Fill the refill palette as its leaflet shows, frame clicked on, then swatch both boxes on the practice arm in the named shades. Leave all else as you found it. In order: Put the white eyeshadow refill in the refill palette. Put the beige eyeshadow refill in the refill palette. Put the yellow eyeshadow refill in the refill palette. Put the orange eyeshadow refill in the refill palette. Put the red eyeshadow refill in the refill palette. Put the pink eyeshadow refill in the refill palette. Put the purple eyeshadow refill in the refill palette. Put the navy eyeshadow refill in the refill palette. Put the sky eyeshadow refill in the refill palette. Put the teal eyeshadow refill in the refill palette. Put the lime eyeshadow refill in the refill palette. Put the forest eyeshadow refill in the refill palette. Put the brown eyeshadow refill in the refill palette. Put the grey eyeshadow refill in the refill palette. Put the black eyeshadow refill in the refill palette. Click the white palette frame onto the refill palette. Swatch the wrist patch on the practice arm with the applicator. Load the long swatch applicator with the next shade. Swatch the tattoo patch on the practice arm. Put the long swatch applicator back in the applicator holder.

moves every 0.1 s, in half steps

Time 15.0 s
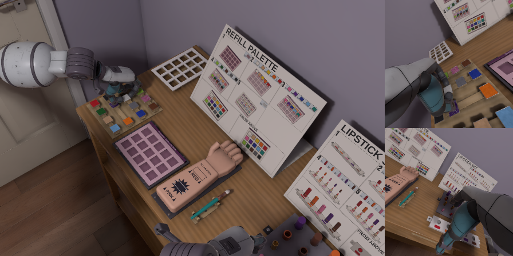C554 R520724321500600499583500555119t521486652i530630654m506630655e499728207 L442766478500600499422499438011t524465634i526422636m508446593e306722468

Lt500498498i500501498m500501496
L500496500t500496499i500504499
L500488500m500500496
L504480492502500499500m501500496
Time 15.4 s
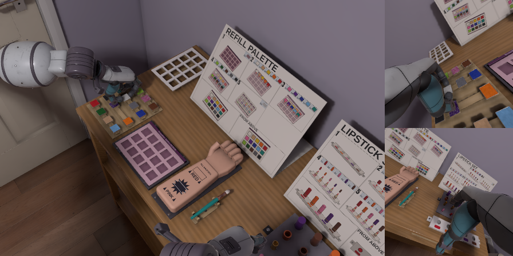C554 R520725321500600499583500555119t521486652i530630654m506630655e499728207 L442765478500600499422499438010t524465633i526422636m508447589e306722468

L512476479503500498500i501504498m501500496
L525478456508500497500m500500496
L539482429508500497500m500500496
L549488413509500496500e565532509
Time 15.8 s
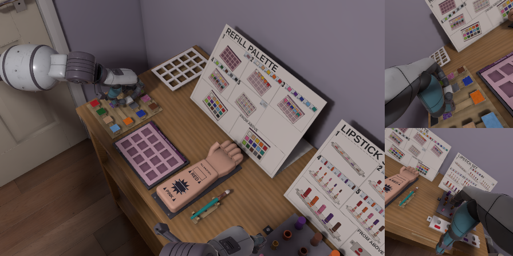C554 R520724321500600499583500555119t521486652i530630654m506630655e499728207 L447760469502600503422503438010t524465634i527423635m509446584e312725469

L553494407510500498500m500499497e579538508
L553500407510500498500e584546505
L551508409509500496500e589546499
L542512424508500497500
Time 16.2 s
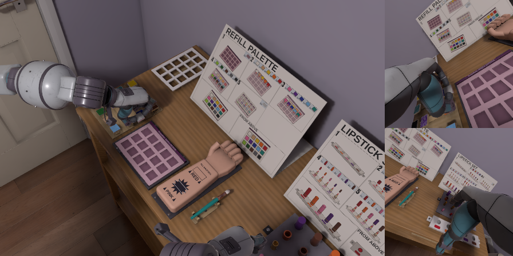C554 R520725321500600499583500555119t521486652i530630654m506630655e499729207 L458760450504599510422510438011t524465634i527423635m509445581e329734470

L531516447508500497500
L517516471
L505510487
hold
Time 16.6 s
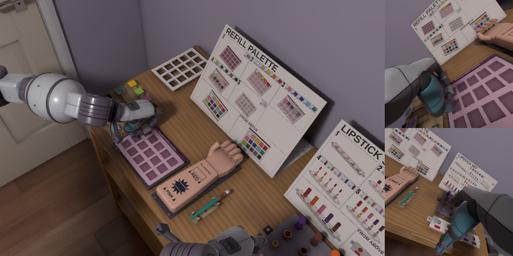C554 R520725321500600499583500555119t521486652i530630654m506630655e499729207 L462763442506599514422513439011t524465634i527423635m509445581e337739469

hold
hold
L499510503500502500500
L499518503501502502500
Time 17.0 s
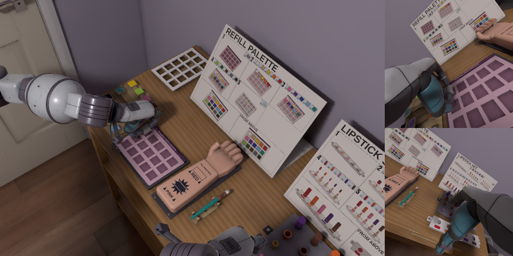C554 R520725321500600500583500555119t521486652i530630654m506630655e499729207 L462764443506599514422513439011t524465634i527423635m509445581e337739469

L498518501
L500510500
L499506496
L498502494
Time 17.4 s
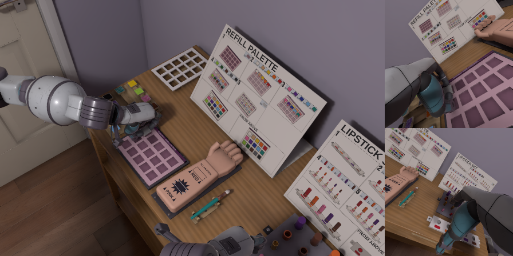C554 R520724321500600499583500555119t521486652i530630654m506630655e499729207 L462766442505599514422513439011t524465634i527422635m509445581e336740468

L498502490
L499502488
L498502490
L498500494t501498499
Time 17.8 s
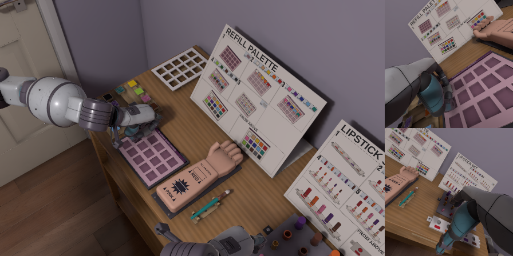C554 R520725321500600499583500555119t521486652i530630654m506630655e499729207 L462766441505599514422513439010t524463633i526420636m509445581e337741468

hold
hold
L498500497t500499500i500503499
L498498497t499500500i500501500
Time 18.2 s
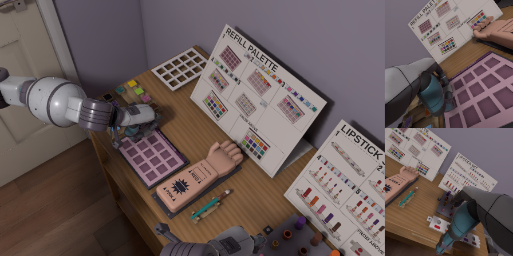C554 R520725321500600499583500555119t521486652i530630654m506630655e499729207 L462766441505599514422513439010t524463633i526420636m509445581e337741468

L498496497t500501500i500499500
L499496498t500502500
L499494498t500502500i500499499
L498492501t500502500i500499499
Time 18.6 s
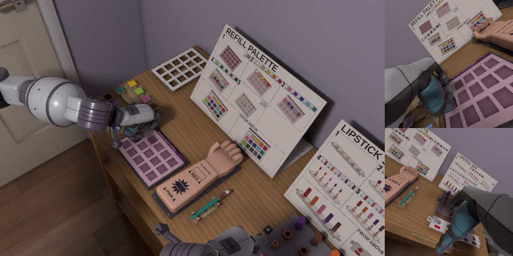C554 R520724321500600499583500555119t521486652i530630654m506630655e499729207 L462765440505599514421513439012t524464633i526419636m509445581e337740468

L487484506497500499500t500504500i500496500m500500501
L472480512494500502500m500501506
L449480521492500503500i500498500m500500507e440460508
L430484529491500504500m500500508
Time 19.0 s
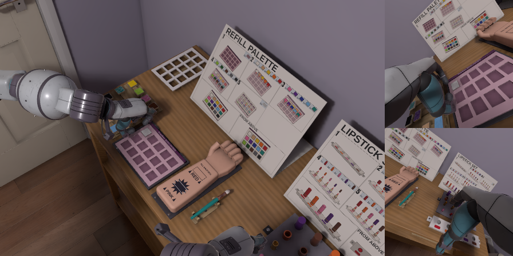C554 R520725321500600500583500555119t521486652i530630654m506630655e499729207 L454761443504599510421509439017t524468633i526415636m509446587e331736469

L416488537491500504500m500500506
L411496537491500504500
L415500535490500502500m500500503
L422506532490500502500
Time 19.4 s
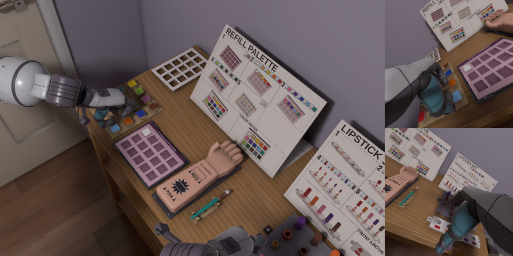C554 R520724321500600500583500555119t521486652i530630654m506630655e499729207 L435760451502600503421503439017t524468633i526416636m509446592e306723468

L439510525491500504500
L461512517492500503500
L484510509
L495504503498500501500
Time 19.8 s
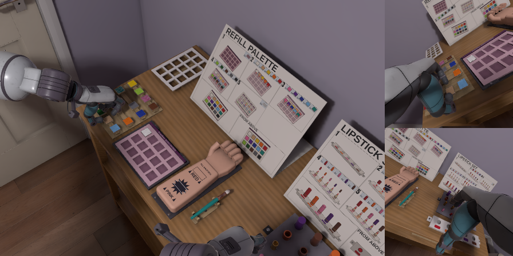C554 R520724321500600500583500555119t521486652i530630654m506630655e499729207 L428762454500600499421500439017t524468633i526416636m509446593e294714465

hold
hold
L502510499498500501500
L502520499
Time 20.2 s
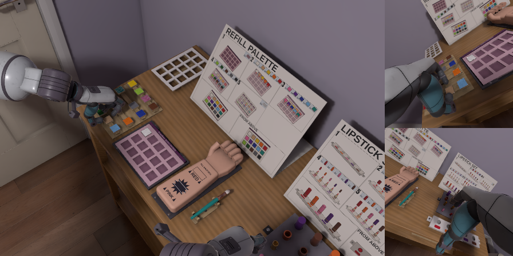C554 R520724321500600500583500555119t521486652i530630654m506630655e499729207 L428763453500600499421499439017t524468633i526416636m509446593e294714465

L500520500
L500512500
L500506500
hold
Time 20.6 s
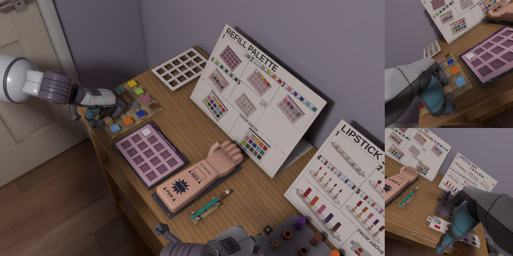C554 R520724321500600499583500555119t521486652i530630654m506630655e499729207 L428766453500600499421499439017t524468633i526416636m509446593e294715465

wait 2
Lt500497500i500504499
Lt500496500i500506499
Li500505500
Lt500497500i501505500
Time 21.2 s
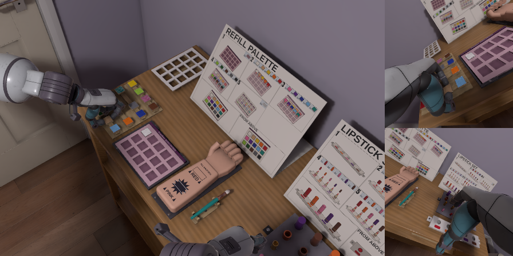C554 R520724321500600499583500555119t521486652i530630654m506630655e499729207 L428766453500600499421499439011t524465633i526421635m509446593e294715465

Li501505500
Lt500502500i500501500
Lt500499499i500502498m500500497
Lm500501496
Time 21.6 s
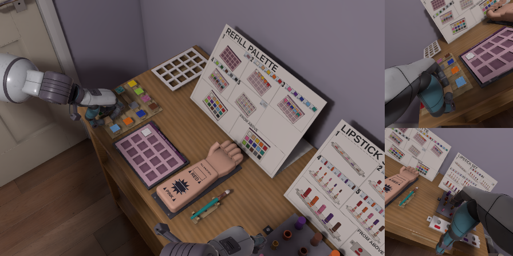C554 R520725321500600499583500555119t521486652i530630654m506630655e499729207 L428766453500600499421499439011t524465633i526422635m509446592e294715465

L500496500t500496499i500503499
L500488500m500500496
L507482495m500500496
L524478488503500498500i501504499m500500496
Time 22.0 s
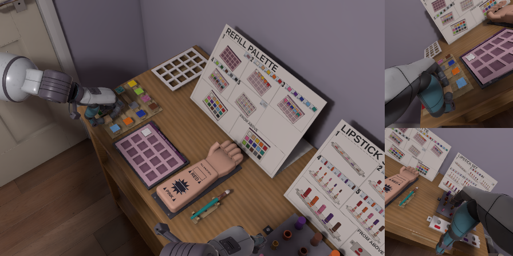C554 R520724321500600499583500555119t521486652i530630654m506630655e499729207 L429764453500600499421499439010t524465633i526422635m509446587e295715465

L549478476506500498500m500500496e561544518
L575482465509498499500e605562525
L593488455510498498500t501496498m500499497e631576521
L601494452509500496500
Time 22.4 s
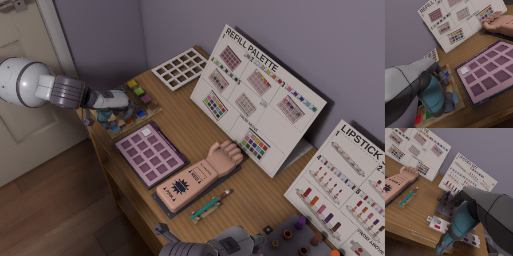C554 R520724321500600499583500555119t521486652i530630654m506630655e499729207 L443760447502600504422504438010t524465633i527422636m509446583e315727469

L599500450509500496500
L598506452512500496500
L582512460512500496500
L557518470509500496500e569526491
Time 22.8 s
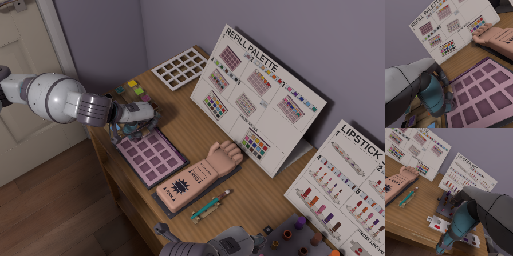C554 R520725321500600499583500555119t521486652i530630654m506630655e499728207 L464761437504599511422510439010t524465633i527422636m509445582e342740468

L530516484
L511508495
L502502499
hold
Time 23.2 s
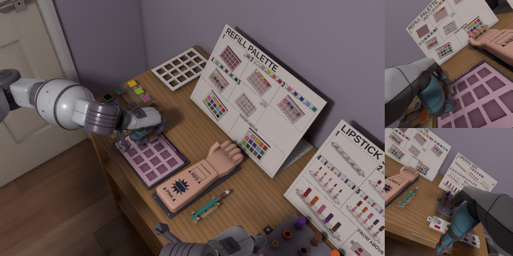C554 R520724321500600499583500555119t521486652i530630654m506630655e499729207 L468763435505599513422512439010t524465633i527422636m509445582e347742468

hold
L500508500502500499500
L499514498
L501514497502500499500
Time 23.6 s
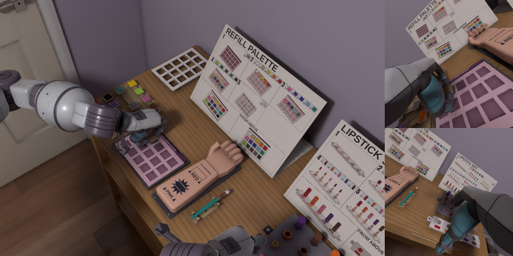C554 R520725321500600499583500555119t521486652i530630654m506630655e499729207 L468765435506599514422513439010t524465633i527422636m509445582e346743467

L502510499
L501506497
L498502494
L499500491
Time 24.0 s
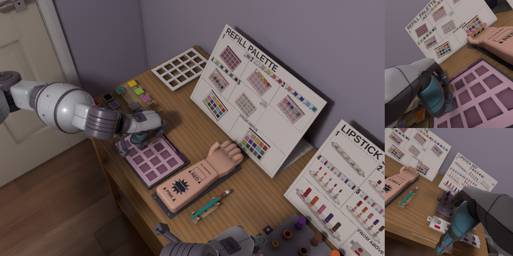C554 R520725321500600499583500555119t521486652i530630654m506630655e499729207 L468766434506599514422514439010t525464633i527422636m509445582e346743467

L499500491
L499500491
Lt500498500m500499499
hold
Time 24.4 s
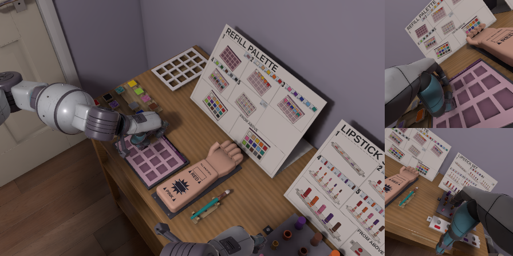C554 R520725321500600499583500555119t521486652i530630654m506630655e499729207 L468766433506599514422514439010t524463633i526420637m509445581e347744467

Li501506497
Lt500499500i500505498
Lt500500499i500502500
L496500498i500499500
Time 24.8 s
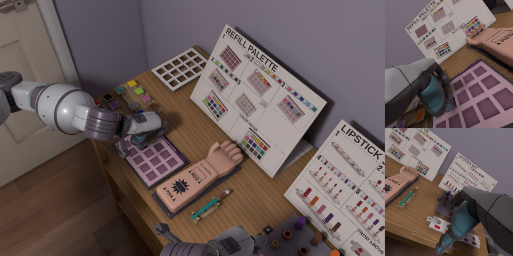C554 R520725321500600499583500555119t521486652i530630654m506630655e499729207 L468766433506599514422514439010t524463632i526420637m509444581e347744467

L496498498t500501500
L497496499t500502500i500499499
L500494500i500499500
L499492503t500504500i500497500
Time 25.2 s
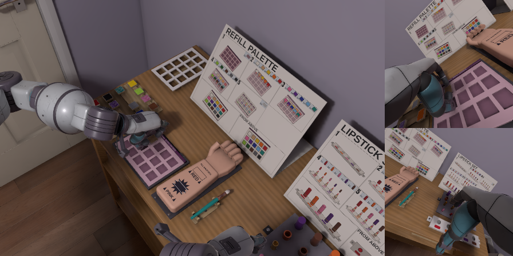C554 R520724321500600499583500555119t521486652i530630654m506630655e499729207 L468765433506599514422513439013t524464632i526418637m509444581e347744467

L494486516498500501500i500496500m500501503
L486480536497500502500i499497499m500501506
L477480565494500502500t500501501m500500507
L468486588494500502500i500500499m500500507e424460514
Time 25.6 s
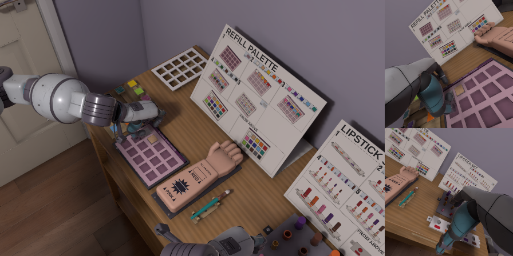C554 R520725321500600500583500555119t521486652i530630654m506630655e499729207 L464761443504599511422511439017t524467633i525415636m509445587e341740468

L465490600494500502500m500500506e416454512
L464492603494502502500
L464496606492500503500
L464498606492500503500m500500501
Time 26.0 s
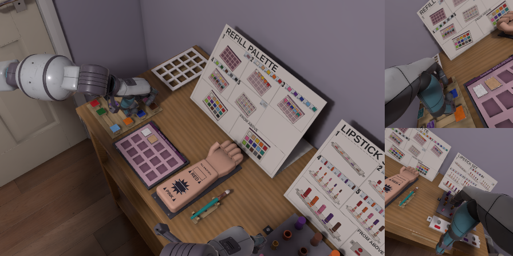C554 R520724321500600500583500555119t521486652i530630654m506630655e499729207 L456760465502600506421506438017t524468633i526415635m509446592e325731470

L464498606494500502500
L463500604494500502500e447466498
L465504600494500502500e454470498
L467506593494500502500e466478497
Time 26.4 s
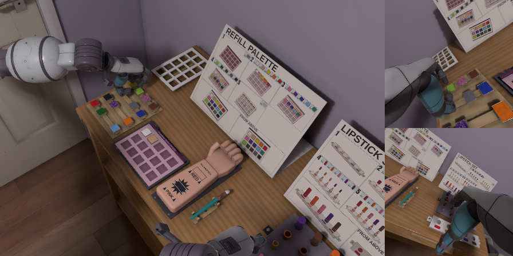C554 R520724321500600500583500555119t521486652i530630654m506630655e499729207 L448760487501600501421501439017t524468633i526415635m509446593e314725470

L475510573496500501500
L484510550496500501500
L492506523
L499502506
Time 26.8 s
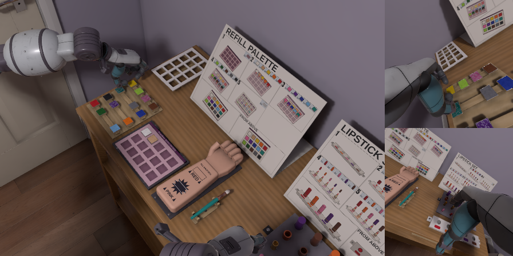C554 R520725321500600499583500555119t521486652i530630654m506630655e499729207 L445762496500600498421499439017t524468633i526415635m509446593e310723469

hold
hold
L499512498
L499522496
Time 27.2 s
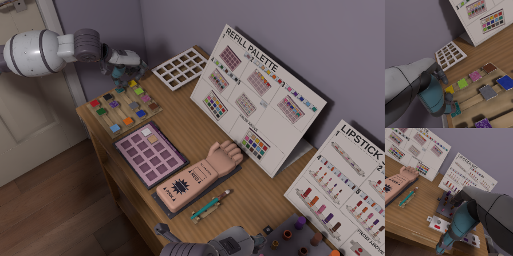C554 R520724321500600499583500555119t521486652i530630654m506630655e499729207 L445764495500600499421499439017t524468633i526415635m509446593e310723469

L501520497
L502512499
L500506500
hold
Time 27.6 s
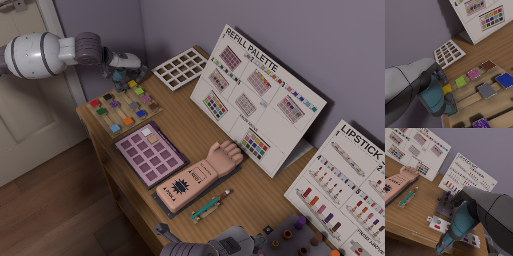C554 R520725321500600499583500555119t521486652i530630654m506630655e499729207 L445766495500600499421499439017t524467633i526415635m509446593e310724469

hold
hold
Lt500501500
Lt500497500i500504500
Lt500496500i500505500
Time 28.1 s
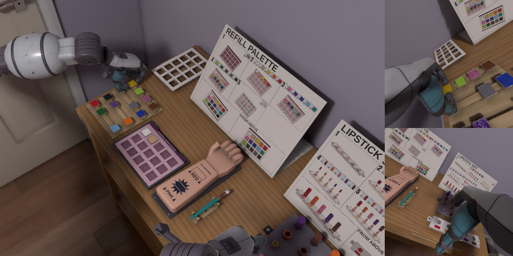C554 R520725321500600499583500555119t521486652i530630654m506630655e499729207 L445766495500600499421499439015t524466633i526417635m509446593e310724469

Lt500496500i500505500
Li501505500
Lt500498500i501505500
Lt500503500i500501500
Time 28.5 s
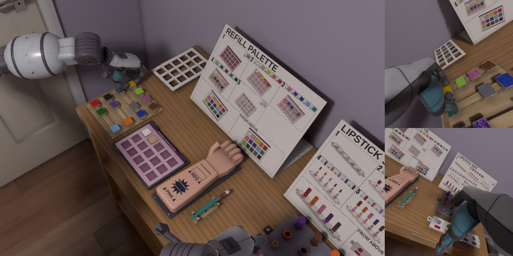C554 R520724321500600499583500555119t521486652i530630654m506630655e499729207 L445766495500600499421499439010t524464634i526422636m509446593e310724469

Lt500500499i500502499m500500499
Lt500498498i500502498m500501496
L500496500t500496499i500504499
L500488500i501504499m500500496
L504482492502500499500m500500496
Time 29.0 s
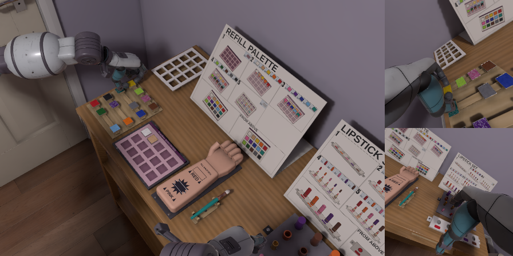C554 R520725321500600499583500555119t521486652i530630654m506630655e499729207 L445765495500600499421499439010t524465633i526422636m509446589e310724469

L508480477i501504498m500500496
L519482453503500498500m500500496
L530486431504498499500
L536490414506498498500m500499497e538516505
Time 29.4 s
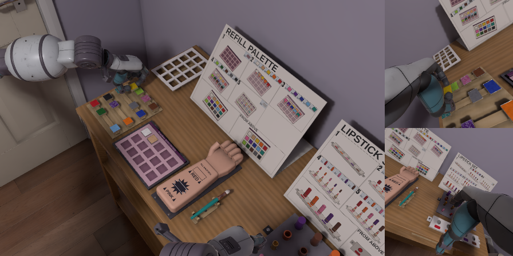C554 R520724321500600499583500555119t521486652i530630654m506630655e499729207 L449761486501600501421502438010t524465634i527423636m509446584e313725469

L539492405506500498500e545518505
L540494404506500498500e554524504
L541498401504500499500
L540498404506500498500
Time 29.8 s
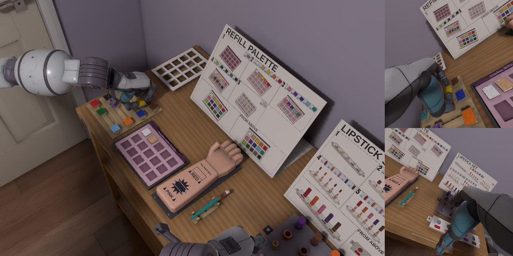C554 R520724321500600499583500555119t521486652i530630654m506630655e499728207 L458760465503600506422506438011t524465634i527423636m509445582e324730470

L540500404506500498500
L540502404506500498500e575534496
L539504402e583530493
L539506405504500499500e585532489
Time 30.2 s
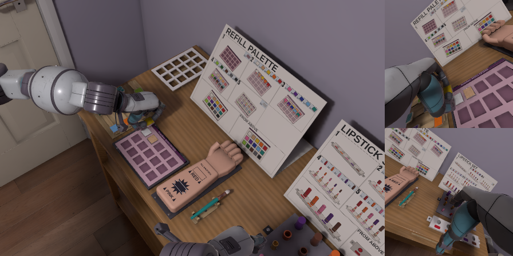C554 R520724321500600499583500555119t521486652i530630654m506630655e499729207 L466760445504599510422509438011t524465634i527423636m509445582e341738469

L539508409506500498500e585532485
L532512424506500498500
L521514446
L511512470502500499500
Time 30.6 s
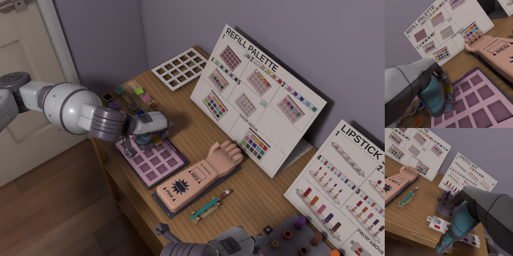C554 R520725321500600499583500555119t521486652i530630654m506630655e499728207 L473762429505599514422513438011t524465634i527423636m509445582e356744466

L504508488
hold
L500500500
hold
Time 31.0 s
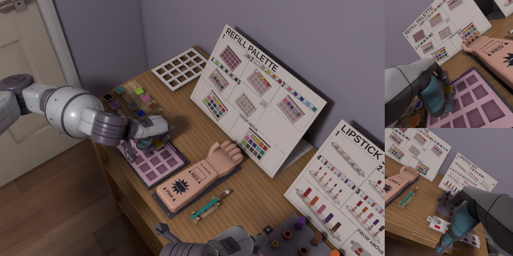C554 R520724321500600499583500555119t521486652i530630654m506630655e499728207 L474763427506599514422513438011t524465634i527423636m509445582e357745465

L501504502
L501512502501502502500
L500514500
L500512500
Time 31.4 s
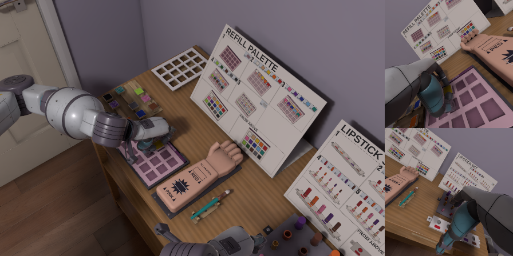C554 R520725321500600499583500555119t521486652i530630654m506630655e499728207 L474765427505599514422513439011t524465634i527423636m509445582e357746465

L499506498
L499502496
L499500491
L499502491
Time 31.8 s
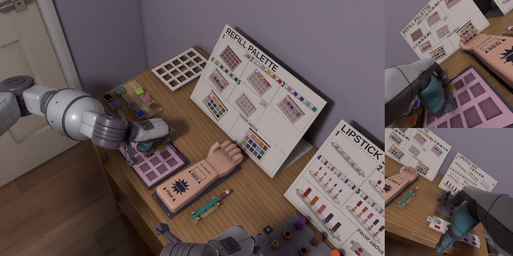C554 R520725321500600499583500555119t521486652i530630654m506630655e499728207 L474766426505599514422513439010t524464633i526422636m509445582e357746465

L500502493t501497498m500500499
hold
Lt501498499
L498500497
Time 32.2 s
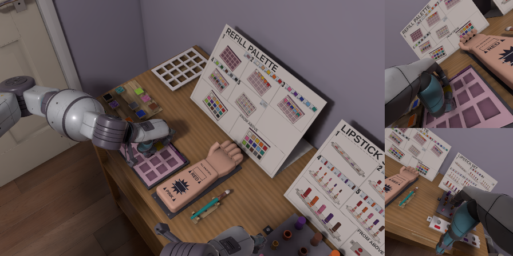C554 R520725321500600499583500555119t521486652i530630654m506630655e499728207 L474766426505599514422513439010t524464633i526421636m509445581e357747465

hold
Lt500499500i500503499
L498498497t500501500i500501500
Li500499500
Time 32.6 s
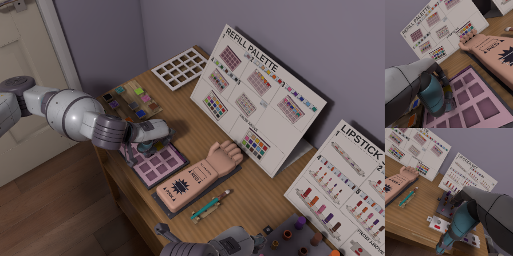C554 R520725321500600499583500555119t521486652i530630654m506630655e499728207 L474766426505599514422513439011t524463633i526420636m509445581e357747465

L499496498t500502500
L500496500t500502500i500499499
L500492500t500502500
L495488506498500501500t500504500i500496499m500501504
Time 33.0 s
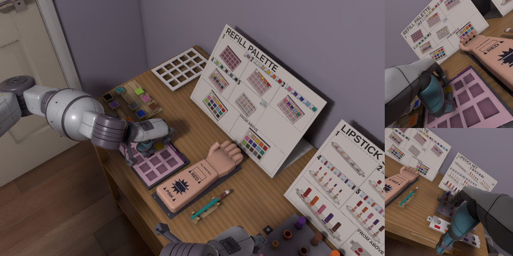C554 R520725321500600499583500555119t521486652i530630654m506630655e499728207 L473764426505599514422513439013t524466633i526419636m509445581e358746465

L484482516496500501500t500502501m500500507e481480511
L467480533492500503500m500500508
L448480551491500504500i499499500m500500507
L437486563490500502500m500500505
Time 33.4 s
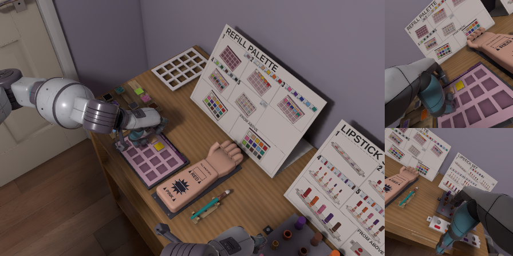C554 R520725321500600500583500555119t521486652i530630654m506630655e499729207 L465760434503600509421508439016t524467633i526416635m509446590e348741468

L429494569490500502500e384458515
L429500569491500504500e388452510
L432502567491500504500
L444508556491500504500m500500501
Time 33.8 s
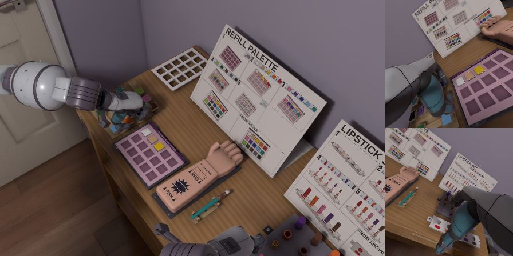C554 R520724321500600500583500555119t521486652i530630654m506630655e499729207 L450760448501600502421502438017t524467634i525416635m509446592e325732470

L460512540492500503500
L477512523494500502500
hold
hold
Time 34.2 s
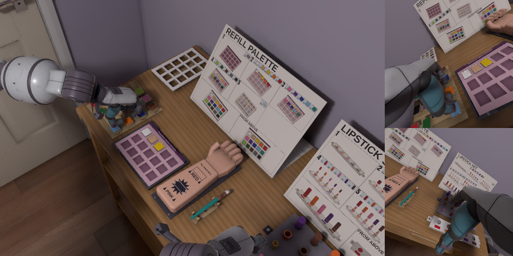C554 R520724321500600500583500555119t521486652i530630654m506630655e499729207 L446762452500600498421499439017t524467634i525416635m509446593e315728469

hold
hold
L498510501
L498518501
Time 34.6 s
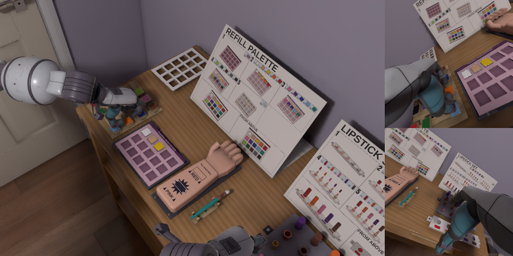C554 R520724321500600499583500555119t521486652i530630654m506630655e499729207 L446764452500600499421499439017t524467634i525416635m509446593e315729469

L498518501
L500512500
L500506500
hold
